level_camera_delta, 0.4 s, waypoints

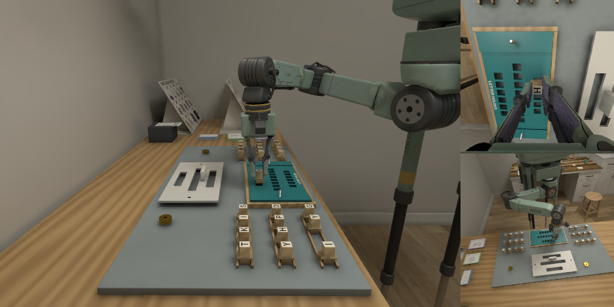R 72 264 712, 4 100 0, -100 4 2, 17. Base. Camera 340, 0 30 95, 100 2 0

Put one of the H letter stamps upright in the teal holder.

R500505499500500500495 B499500500
